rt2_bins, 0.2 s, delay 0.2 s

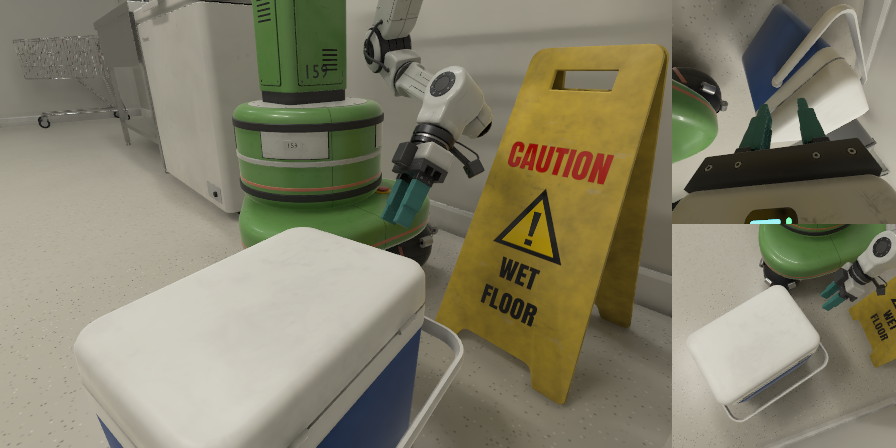R 400 -149 357, 4 -59 -81, 91 -31 27, 38. Camera 789 -575 591, -73 56 -40, 62 79 -2

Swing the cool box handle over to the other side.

0 153 131 115 126 170 160 152
